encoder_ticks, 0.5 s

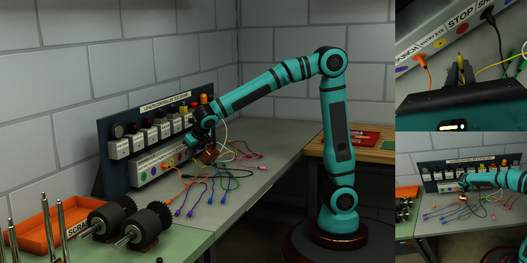R joints -47 1 114 -33 50 -108, 568 401 86, 51 -7 -86, -13 -99 0, 14. Camera -695 1761 668, 64 -72 -25, -75 -65 -5
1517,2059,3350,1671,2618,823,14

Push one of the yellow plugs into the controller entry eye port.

1549,2079,3358,1728,2468,576,0
